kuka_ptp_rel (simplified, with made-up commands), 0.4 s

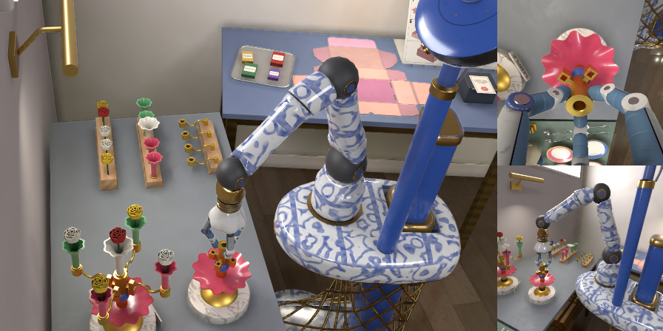R joints -36 14 -2 114 1 52 -128, 386 218 219, 0 0 -100, -95 33 0, 26, tips 0 -21 146, 17 10 146, -18 11 147. Torso joints 582. Base. Camera 499 1289 1489, -10 -73 -68, -99 5 10

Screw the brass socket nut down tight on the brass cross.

PTP_REL {A1 -7.53, A2 0.30, A3 -8.38, A4 -0.10, A5 2.59, A6 -0.06, A7 43.30}
GRIP(10.1)
SET_thumb({thumb_x 0.0, thumb_y 3.8, thumb_z -1.7})
SET_index({index_x -4.7, index_y -1.7, index_z -2.9})
SET_middle({middle_x 3.2, middle_y -2.0, middle_z -2.1})
